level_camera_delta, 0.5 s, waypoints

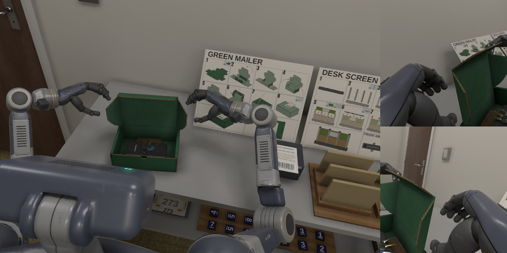R 54 644 769, -71 69 14, -41 -56 71, 50, tips 16 19 124, 21 82 125, 4 85 125, -13 83 122, -28 84 109. L -256 646 778, 71 70 9, -46 56 -69, 47, tips 15 -19 124, 21 -80 125, 4 -82 125, -12 -83 122, -27 -84 109. Base. Camera 1568, 4 68 73, 100 -6 0

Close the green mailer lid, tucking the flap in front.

R496490511476491510501t499495500i500497500m500495500r500497500l500497500 L505489510476509491503t500505501i500501500m500503500r500503500l500502500 B500500500
